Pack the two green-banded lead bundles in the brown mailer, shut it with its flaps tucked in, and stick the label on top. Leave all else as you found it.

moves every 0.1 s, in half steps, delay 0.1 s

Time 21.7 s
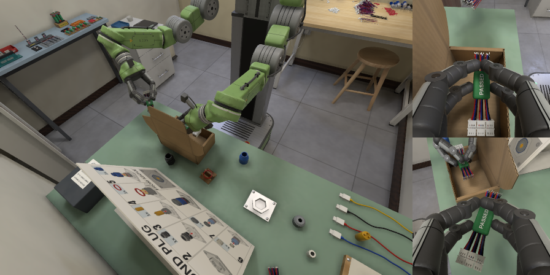C553 R434620390546567441421500438000t518493646i518506646m482521647r482481646e461595478 L468630365438567540554500584000t518505646i518492646m482482647r482520647e546597406

L501498502
hold
R503498501 L503496501
R504498499
L503498501
hold
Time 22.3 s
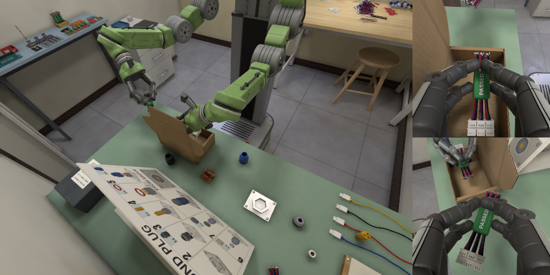C553 R434620390546567441421500438000t518493646i518506646m482521647r482481646e461595478 L468630365438567540554500584000t518505646i518492646m482482647r482520647e546597406

hold
hold
Ri500497498
R502498503
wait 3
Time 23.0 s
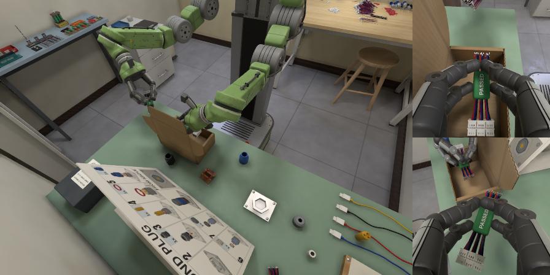C553 R434620390546567441421500438000t518493646i518506646m482521647r482481646e461595478 L468630365438567540554500584000t518505646i518492646m482482647r482520647e546597406

hold
Lt500498498
hold
Lt500498499
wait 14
Lt500497499
hold
hold
hold
hold
L503500501
L501514497
L497530492
L495544489
L495550489
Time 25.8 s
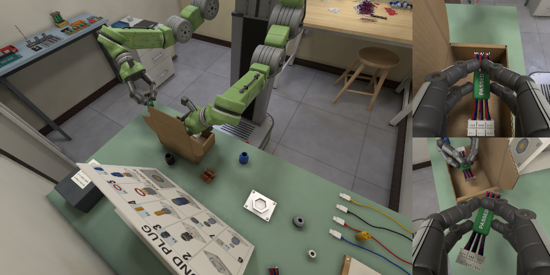C553 R434620390546567441421500438000t518493646i518506646m482521647r482481646e461595478 L467634364438567540554500584000t518505646i518492646m482482647r482520647e546598404

L497548495
R501498502 L500542500498500501500
L501536502
L503530501t500498499
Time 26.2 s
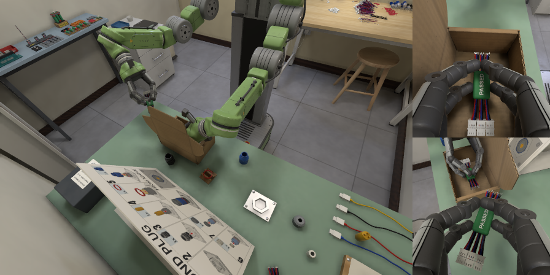C553 R434620390546567441421500438000t518493646i518506646m482521647r482481646e461595478 L466645362438567541555500584000t518505646i518492646m482482647r482520647e545599403

L501524502
L501516502
L501506502
hold
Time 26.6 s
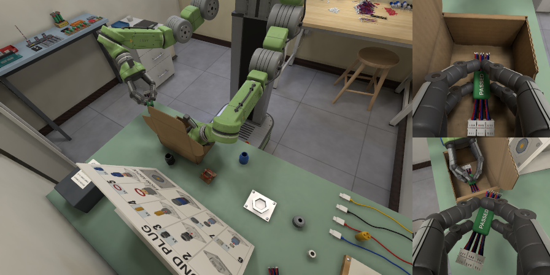C553 R434620390546567441421500438000t518493646i518506646m482521647r482481646e461595478 L466650362438567540554500584000t518505646i518492646m482482647r482520647e545599403

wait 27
Lt500497499
hold
hold
hold
hold
hold
hold
hold
hold
hold
hold
hold
hold
hold
hold
hold
hold
Lt500498498
hold
Lt500498499
hold
hold
hold
hold
hold
hold
hold
hold
hold
hold
hold
hold
hold
hold
hold
Lt500497499
hold
hold
hold
hold
hold
hold
hold
hold
hold
hold
hold
hold
Lt500498499
hold
hold
hold
hold
Lt500502499i500500499m500504499r500495499
Lt500510500i500492500m500500499r500499499
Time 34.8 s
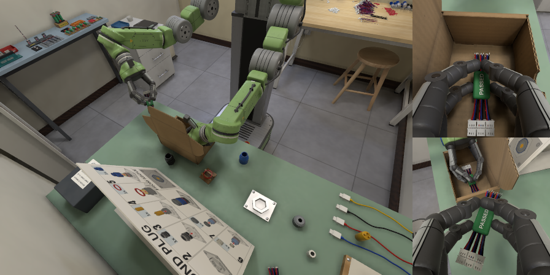C553 R434620390546567441421500438000t518493646i518506646m482521647r482481646e461595478 L466650362438567540554500584000t518505646i518492646m482482647r482520647e545599403

Lt500515501i500487501m500497500r500501500
Lt500514501
Lm500498500r500501500
Lt500502500
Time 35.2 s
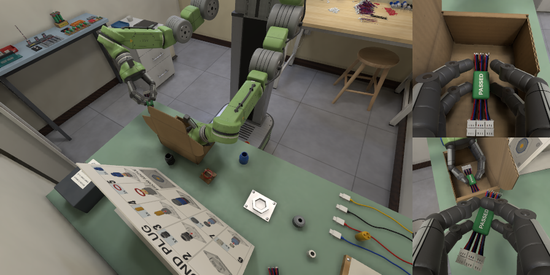C553 R434620390546567441421500438000t518493646i518506646m482521647r482481646e461595478 L466650362438567540554500584025t518521647i518480647m482479647r482520646e545599403

hold
hold
L501486502
R503498501500498500500 L501472502
R513500494500496500500 L504456502
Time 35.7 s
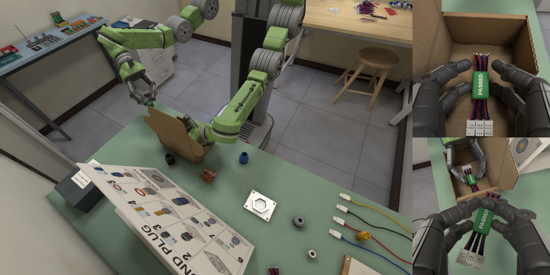C553 R434620390546567441421500438000t518493646i518506646m482521647r482481646e461595478 L466648362438567540554500584026t518521647i518479647m482479646r482521646e545599403

R527506483500494500500 L507442503e503496501
R546510471500490500500 L518426502e507494500
R561514458500486500500 L536418499501500502500e514492495
R571516451500484500500 L553422478502500503500
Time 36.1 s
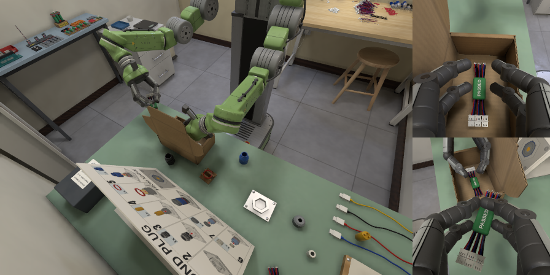C553 R443622384551567445427500432000t518493646i518506646m482521647r482481646e462595474 L470632362437567539554501584026t518521647i518479647m482479646r482521646e547598404

R576518448500484500500 L561434455505502504500
R576516445498484501500 L564440438505502507500
R575518446498484501500 L564446431505502507500
R571518451500484500500 L564450431505502507500
